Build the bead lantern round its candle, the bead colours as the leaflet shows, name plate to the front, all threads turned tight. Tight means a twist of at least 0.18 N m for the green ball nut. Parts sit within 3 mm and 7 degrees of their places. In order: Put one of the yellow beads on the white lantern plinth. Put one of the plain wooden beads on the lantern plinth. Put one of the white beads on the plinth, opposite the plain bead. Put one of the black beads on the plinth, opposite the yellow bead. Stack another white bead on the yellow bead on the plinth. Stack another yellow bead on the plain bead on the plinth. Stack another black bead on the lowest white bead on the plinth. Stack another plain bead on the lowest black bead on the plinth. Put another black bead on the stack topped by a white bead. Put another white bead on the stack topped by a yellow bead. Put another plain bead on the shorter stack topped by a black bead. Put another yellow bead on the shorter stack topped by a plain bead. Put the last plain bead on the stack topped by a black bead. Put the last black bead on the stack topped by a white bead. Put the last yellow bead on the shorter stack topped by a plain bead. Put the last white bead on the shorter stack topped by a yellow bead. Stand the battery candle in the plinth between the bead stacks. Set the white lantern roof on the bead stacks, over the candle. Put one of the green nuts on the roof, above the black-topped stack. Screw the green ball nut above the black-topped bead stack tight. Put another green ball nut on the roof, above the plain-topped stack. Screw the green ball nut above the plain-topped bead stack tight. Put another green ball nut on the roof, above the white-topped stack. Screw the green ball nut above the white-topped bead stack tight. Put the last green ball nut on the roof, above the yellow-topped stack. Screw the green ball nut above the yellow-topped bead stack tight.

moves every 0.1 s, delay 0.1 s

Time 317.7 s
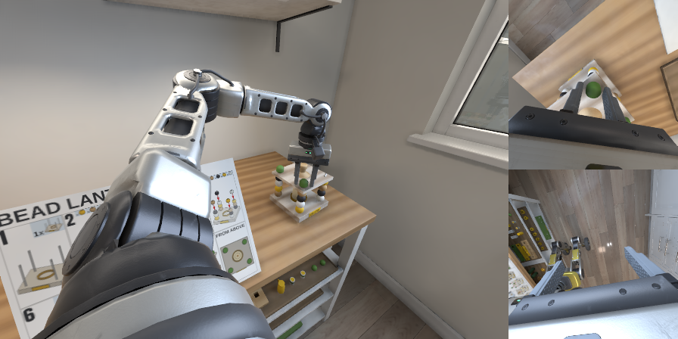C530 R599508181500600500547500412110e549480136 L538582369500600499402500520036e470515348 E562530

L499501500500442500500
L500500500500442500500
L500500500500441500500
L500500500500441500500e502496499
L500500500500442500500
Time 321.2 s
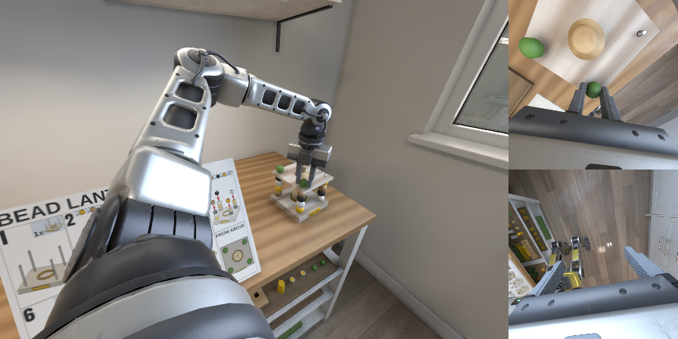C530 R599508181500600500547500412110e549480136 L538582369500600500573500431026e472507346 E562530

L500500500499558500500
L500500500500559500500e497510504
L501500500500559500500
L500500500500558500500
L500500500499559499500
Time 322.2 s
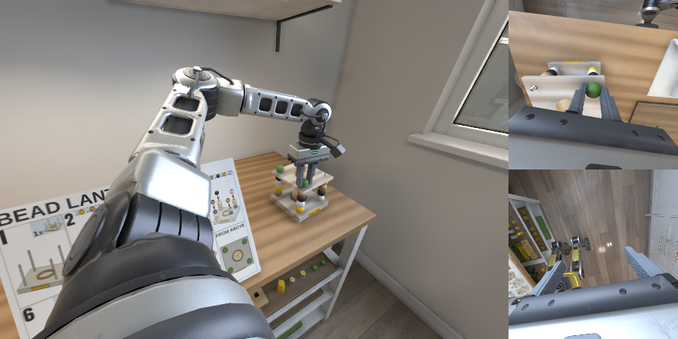C530 R599508181500600500547500412110e549480136 L538581369500600500403500475026e470514348 E562530

L500500500499549500500
L500500500500536500500
L500500500500520500500
L500500500500507500500
hold
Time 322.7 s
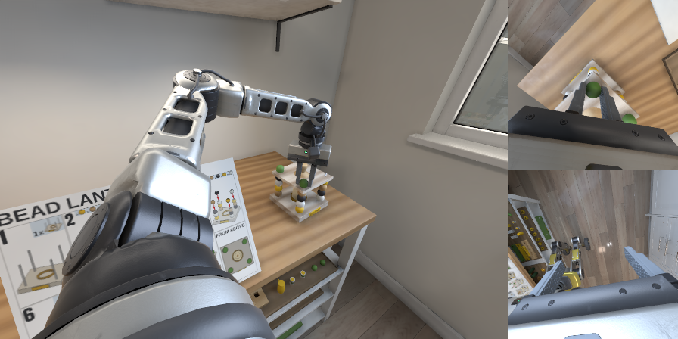C530 R599508181500600500547500412110e549480136 L538582369500600500409500541026e470515348 E562530

hold
L500500500500500500510
hold
hold
hold
L500500500500491500500e499503501
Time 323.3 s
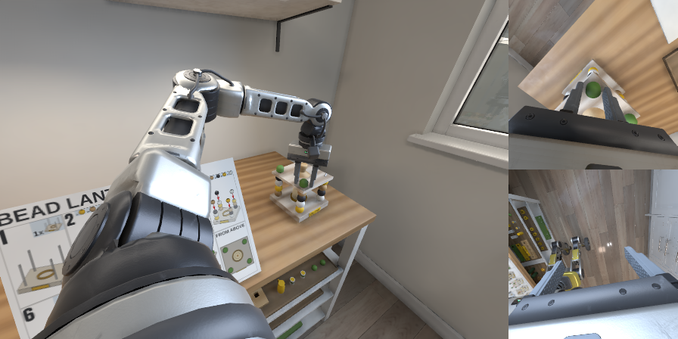C530 R599508181500600500547500412110e549480136 L538582369500600500409500541036e470515348 E562530

L500500500500468500500
L500500500500449500500
L501500500500442500500
L500500500500441500500e501497499
L500500500501442500500
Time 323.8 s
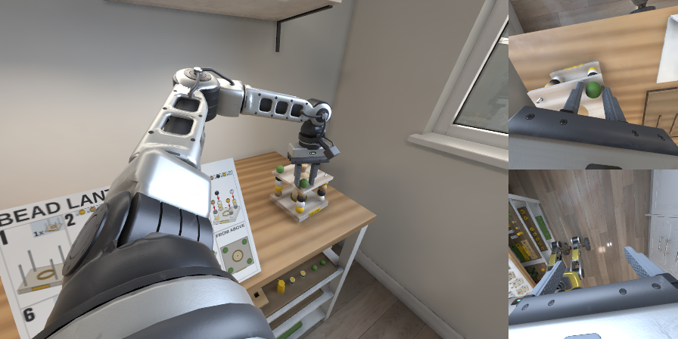C530 R599508181500600500547500412110e549480136 L538582369500600500403499477036e471514348 E562530

L500500500501442500500
L500500500500441500500
L500500500500441500500e501497499
L500500500500442500500
L500500500500442500500
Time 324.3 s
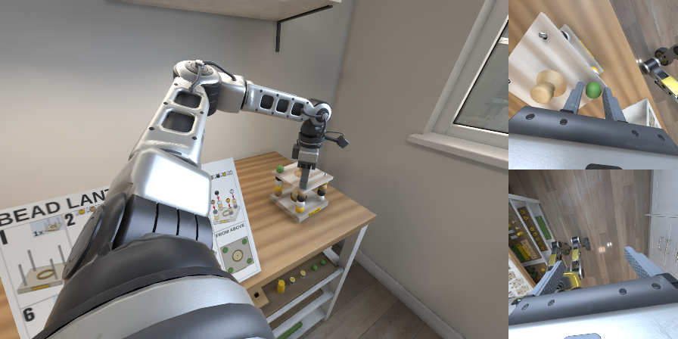C530 R599508181500600500547500412110e549480136 L538582369500600500490500401036e471511347 E562530

L500499500500441500500
L500500500500441500500
L500500500500442500500e503494498
L500500500501442500500
L500500500500441501500
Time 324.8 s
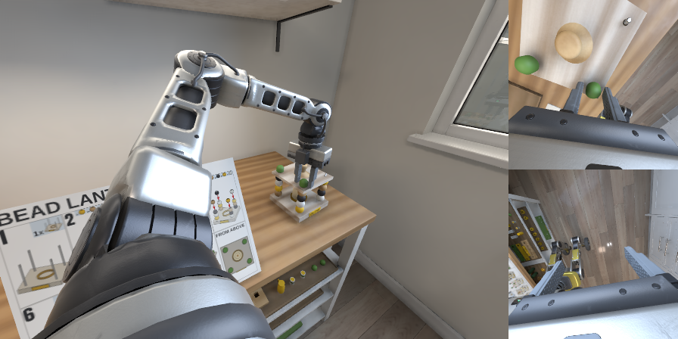C530 R599508181500600500547500412110e549480136 L538582369500600500579500438036e473507346 E562530

L500500500500441501500
L500500500500442500500e504492496
L500500499500442500500
L500500500500441500500
L500499500501446500500
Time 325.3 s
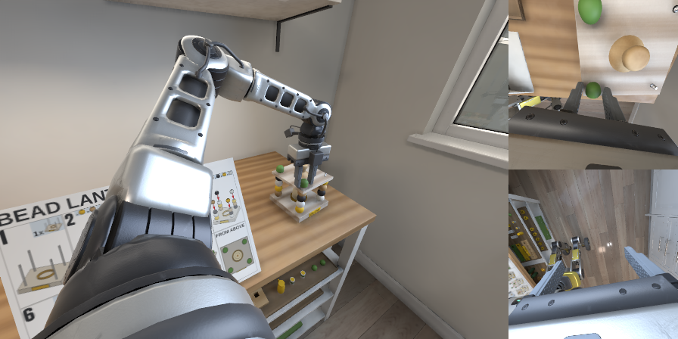C530 R599508181500600500547500412110e549480136 L538582369500600500584500554036e477500342 E562530

L500500500500458500500
L500500500500472500500e503497498
L500500500500487500500
L500500500500497500476
hold
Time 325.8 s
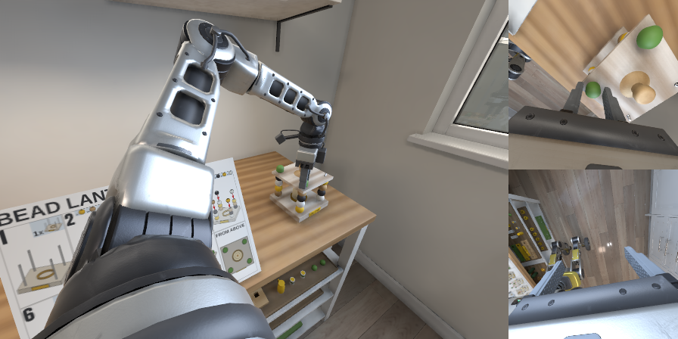C530 R599508181500600500547500412110e549480136 L538582369500600500542500591034e478498341 E562530

hold
hold
L500500500500507500500
L500500500500525500500
L500500500500539500500
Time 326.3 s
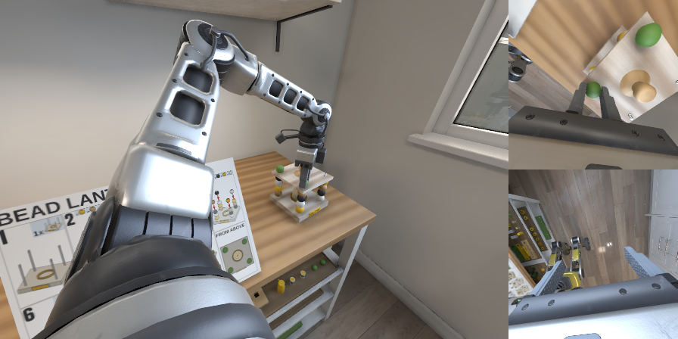C530 R599508181500600500547500412110e549480136 L538582369500600500550500586026e478498341 E562530

L500500500500544500500
L500500500500545500500
L500500500500545500500
L500500500500544500500
L500500501500540500500
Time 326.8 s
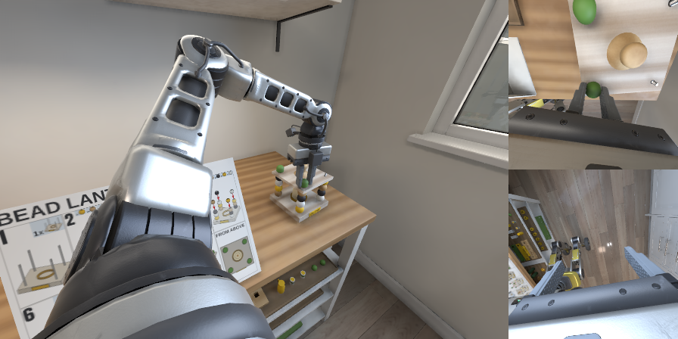C530 R599508181500600500547500412110e549480136 L538582369500600500599500512026e475503344 E562530

L500500500500536500500
L500501500500532500500e497508504
L500501500500530500500
L500501500500529500500
L500502500500529500500
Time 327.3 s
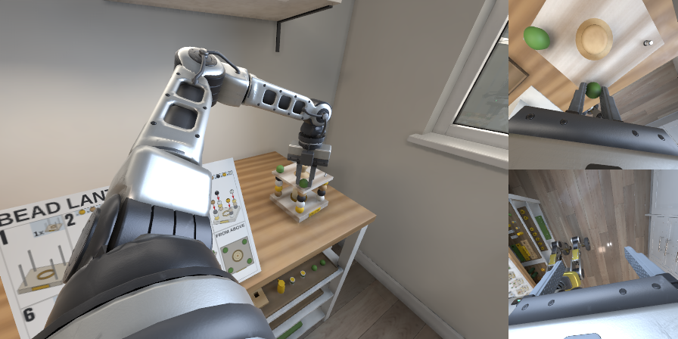C530 R599508181500600500547500412110e549480136 L538582369500600500591500458026e473506345 E562530

L500502500499529500500
L500502500499529500500
L500503500500530500500
L500503500500530500500
L500503500500529500500
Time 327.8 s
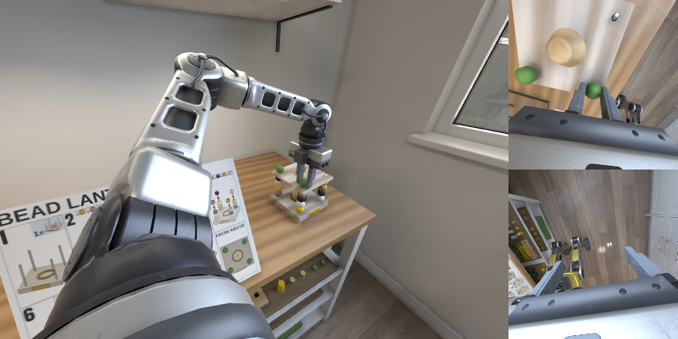C530 R599508181500600500547500412110e549480136 L538582369500600500555500417027e473508346 E562530

L500503500500526500500
L499502500500521500500e498505502
L499502500500514500500
L499502500500507500500
hold
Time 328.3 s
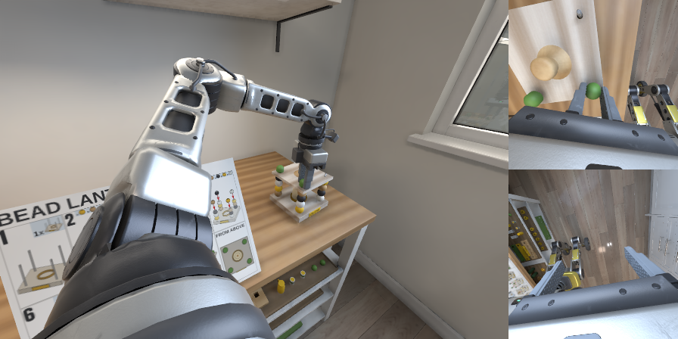C530 R599508181500600500547500412110e549480136 L538582369500600500521500402026e472510347 E562530

hold
L499502500499501501512
hold
L500501500500500500500
hold
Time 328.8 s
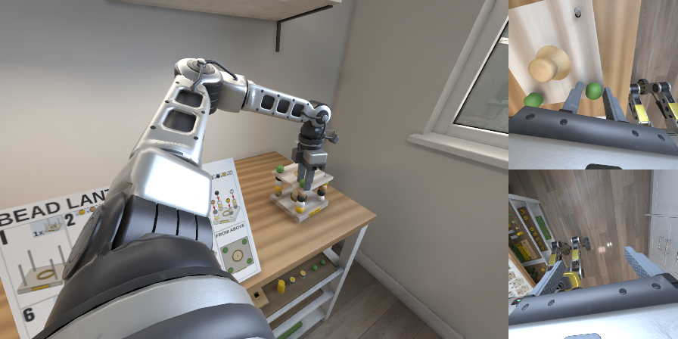C530 R599508181500600500547500412110e549480136 L538583369499600500520500402038e472510347 E562530

L500499500500498500500
L500496500500494499500
L501491500500487499500
L500485500500479500500
L500481500500474500500
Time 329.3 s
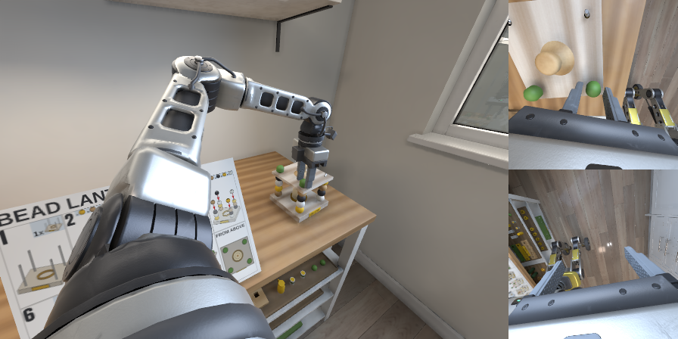C530 R599508181500600500547500412110e549480136 L538580369500600500534500406038e471509346 E562530

L500481500500472500500e498493497
L497483501500472500500e496494497
L490488504500472500500e491497498
L483494506500471500500
L475500509500471500500
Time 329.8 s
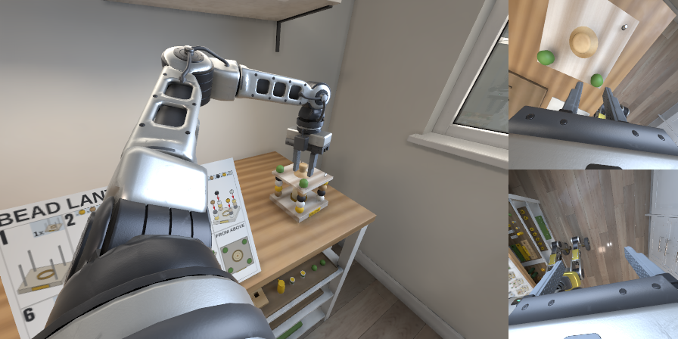C530 R599508181500600500547500412110e549480136 L535571370501600500577499437038e469506345 E562530

L470504510500472501500
L469506511500472501500
L469506511500472500500
L469506511500472500500
L469506511500472501500e475523499
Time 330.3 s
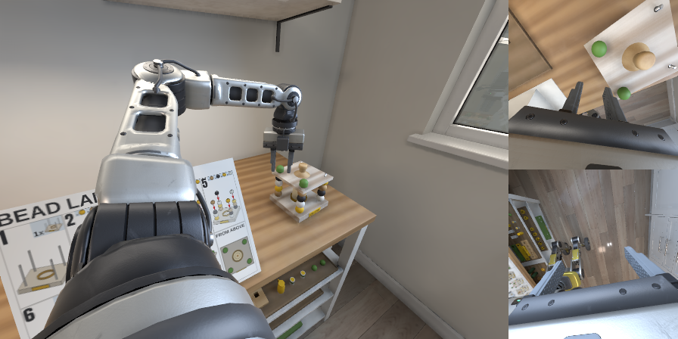C530 R599508181500600500547500412110e549480136 L519574376501600500599499487038e455511344 E562530

L469506510500473501500e476527499
L471506508500474500500e479515495
L470506507500475500500e482494490
L468505506500475501500
L465505505500474501500
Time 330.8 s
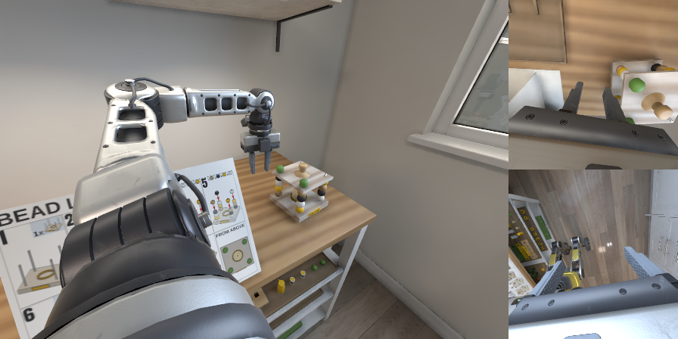C530 R599508181500600500547500412110e549480136 L502577381501600500593499537038e442519342 E562530

L462507504500473501500
L458507502500472501500
L456507500500471500500
L453508497500472500500
L451509494500473500500
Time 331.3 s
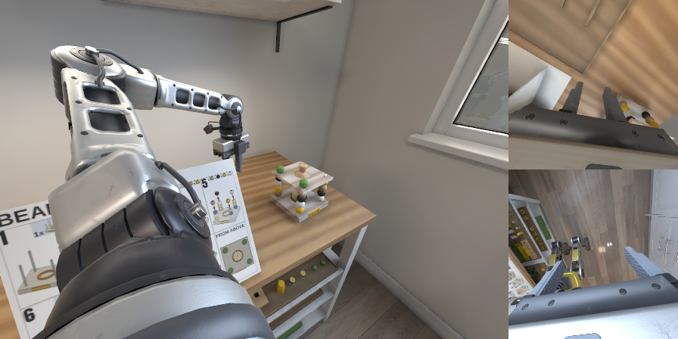C530 R599509181500600500547500412110e549480136 L479581382500600501561499579038e434507331 E562530

L450508491500474500500
L450508487499476501500
L450508484499479501500
L451508482500482500500e485493475
L452507480500484500500e485495474
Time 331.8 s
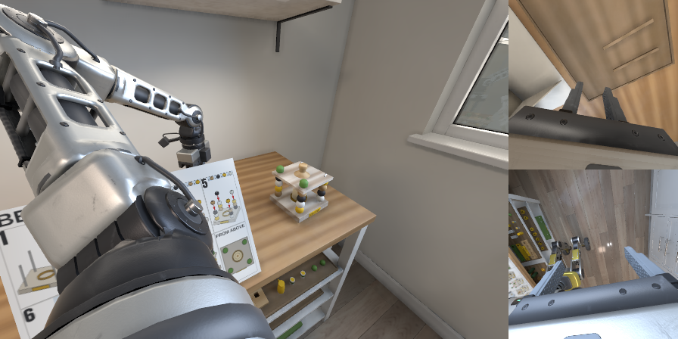C530 R599509181500600500547500412110e549480136 L452586375500600500519500598038e426498318 E562530

L453507478500486500500e487495474
L454507476500488500500e488496474
L456507474500490501500e489497474
L459507474500492501500
L462506475499494500500e495496480
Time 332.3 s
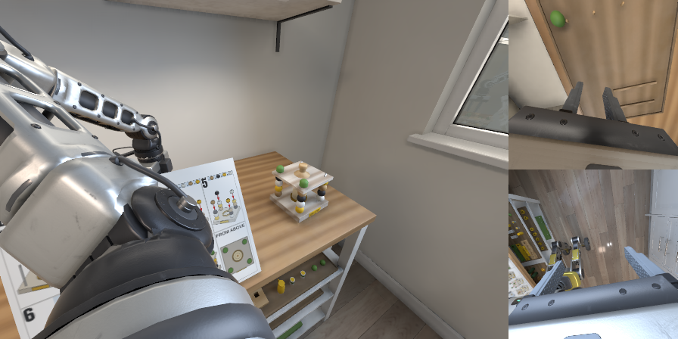C530 R599508181500600500547500412110e549480136 L426590362500600501495499600038e419495303 E562530

L464506474499495500500e516478498
L463506474500495500500e530469512
L462505474500495501500e523480511
L463506474500496501500e508494503
L468510477500496500500e499502500
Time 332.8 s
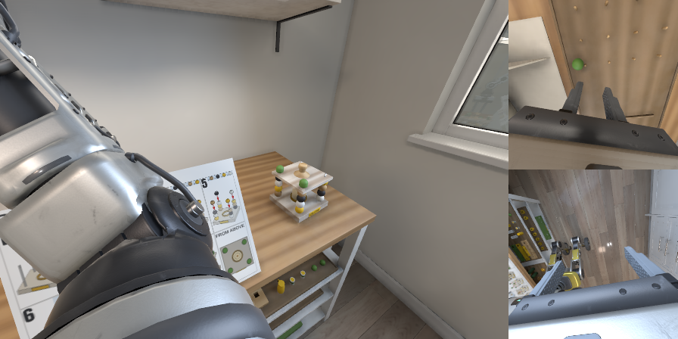C530 R599508181500600500547500412110e549480136 L404594346500600500484500599038e426486301 E562530

L478517484e496507506
L489521492e496510511
L496517497
L499510499
L500504500500499501500
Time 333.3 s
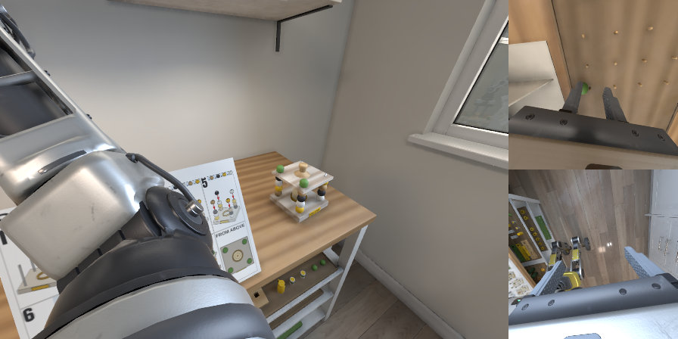C530 R599508181500600500547500412110e549480136 L397602341500600500482500598038e423491304 E562530

hold
L500500500500500500500
L500500500
L500500500 B498500500
B489500500
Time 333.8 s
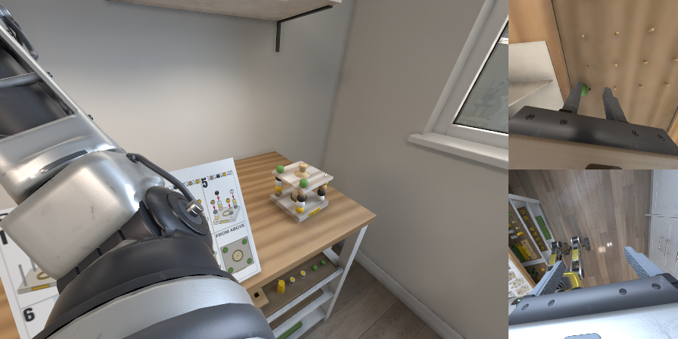C530 R599508181500600500547500412110e549480136 L397602341500600500481500598038e424491305 E562530

B475500500
B460500500
B450500499
B446500499
B447500499
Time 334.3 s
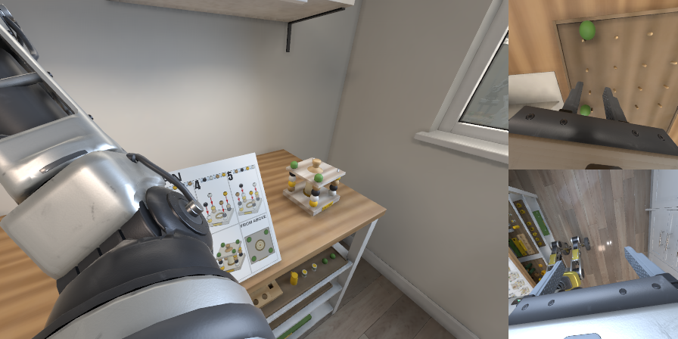C530 R599508181500600500547500412110e552480137 L397602341500600500482500598038e426491306 E562530

B453500500
B464500500
B478500500
hold
hold
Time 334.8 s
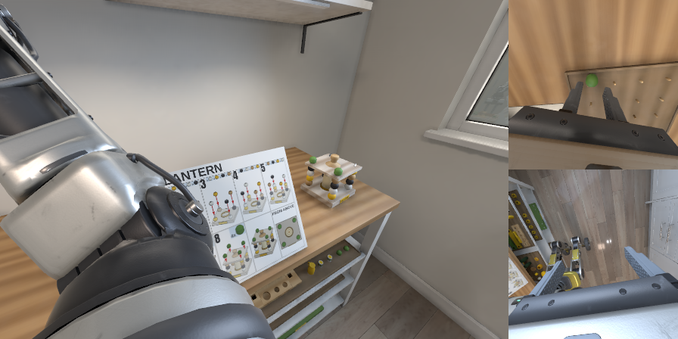C530 R599508180500600500547500412110e550480136 L397602341500600500482500598038e424491305 E562530

L499503498 B500500500
L495507495
L494514495
L498519498
L500518499
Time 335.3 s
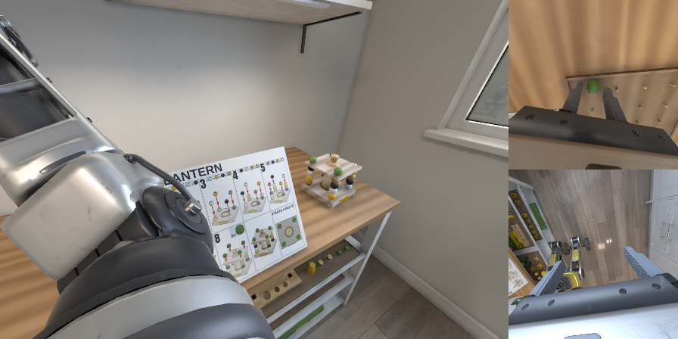C530 R599508181500600500547500412110e549480136 L396607340500600500482500598038e422493305 E562530

L500513499
L499508500
L500506500500500500474
L500503500
hold
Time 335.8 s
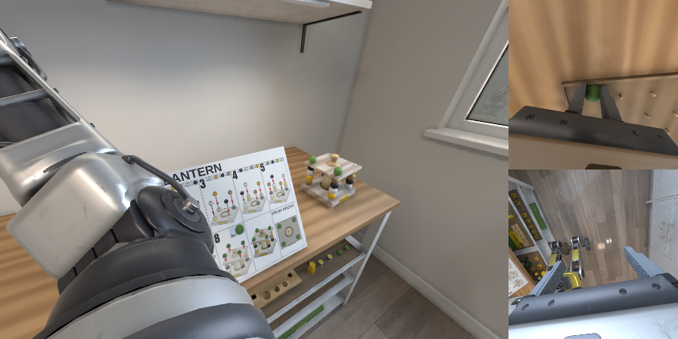C530 R599508181500600500547500412110e549480136 L395612340500600500481500598026e420497308 E562530

hold
L500499500
L500493500
L501487501
L503481503500502500500
L508479507500504500500
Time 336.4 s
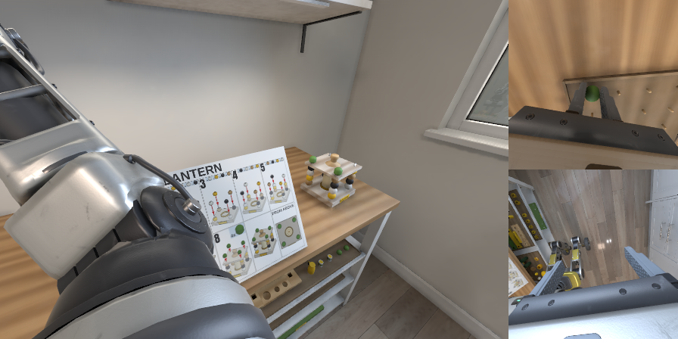C530 R599508181500600500547500412110e549480136 L396608340500600500482500598026e421495307 E562530

L517484517500509500500
L526491527499515499500
L532493533499518499500
L536493536500519500500e511499515
L539492536501520500500
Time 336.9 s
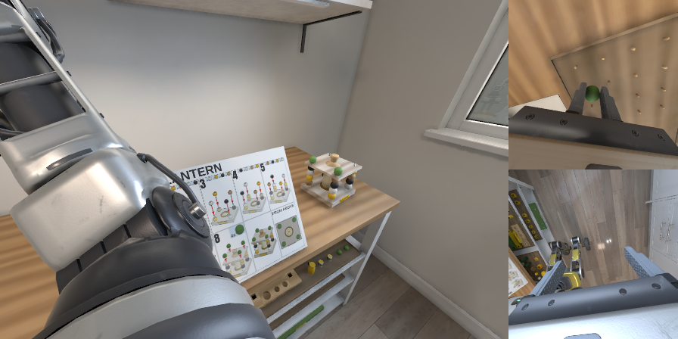C530 R599508181500600500547500412110e549480136 L409601353500600499506501600026e427491311 E562530

L540492536501520500500
L540492534500520500500
L542491532500519499500
L543490530500518499500
L544490528500518500500
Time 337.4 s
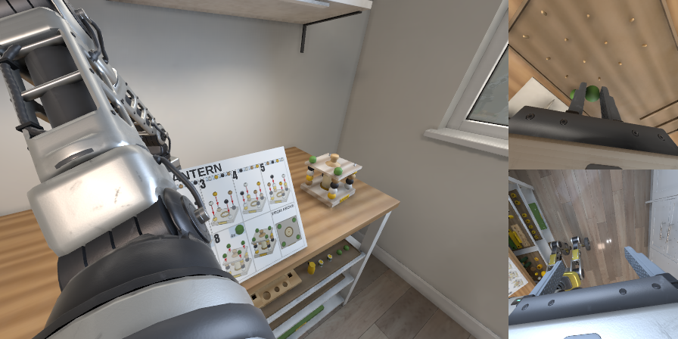C530 R599508181500600500547500412110e549480136 L431596372500600499543501590026e434491320 E562530

L546490526500518500500
L547489525500517500500e510506513
L547488522501516499500e510507513
L547488520501515499500e513506513
L549488518500515500500
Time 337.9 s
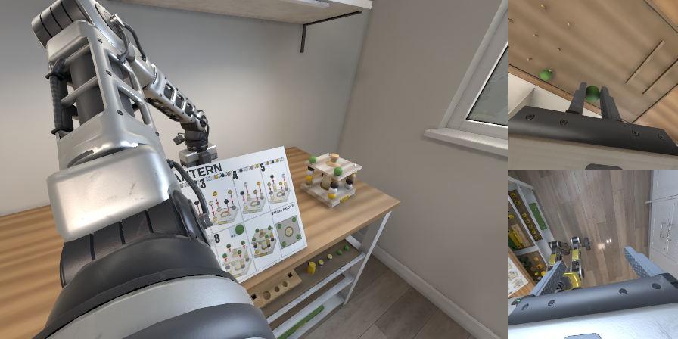C530 R599508181500600500547500412110e549480136 L460589386500600500572500569026e443494329 E562530

L550488516500514500500
L550487514500513499500
L551486512500513499500
L551487510500512500500
L551487508501511500500
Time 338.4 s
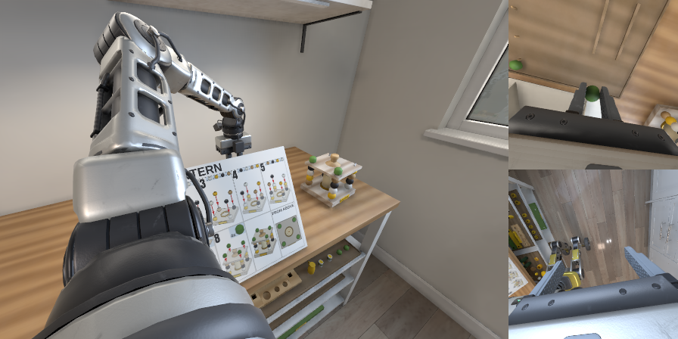C530 R599508181500600500547500412110e549480136 L485583393499600499586501550026e452497336 E562530

L552486506501511499500
L552484505500510499500
L550485503500509499500
L547487501500508499500
L540489500500507499500
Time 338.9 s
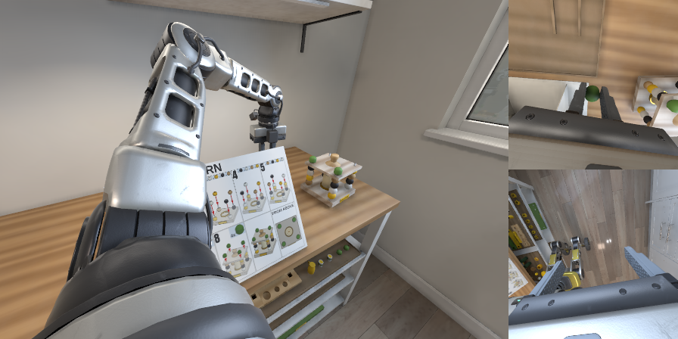C530 R599508181500600500547500412110e549480136 L513575396499600500594501533026e469499341 E562530

L531492500500505500500
L520495501500503500500
L511497501500502499500
L505499500
hold
